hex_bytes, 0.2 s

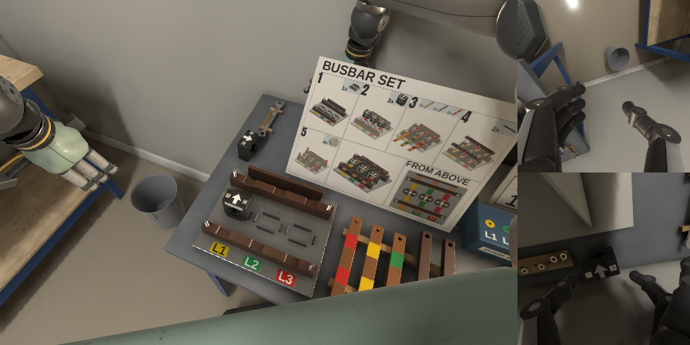R 241 499 589, 2 100 5, -86 -1 50, 75, tips 0 -47 145, 23 102 129, 0 46 147, -23 103 129. L -340 416 302, -9 94 32, -74 -28 62, 54, tips 0 37 145, 23 -35 147, 0 -35 147, -23 -35 147. Base. Head -9 56. Camera 591, 0 83 56, 100 0 0

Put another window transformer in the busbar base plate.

8207D68CB800800800682800800800800800800800800800800800800800800800800800800917800800800800800800800800800800800800800800800800800
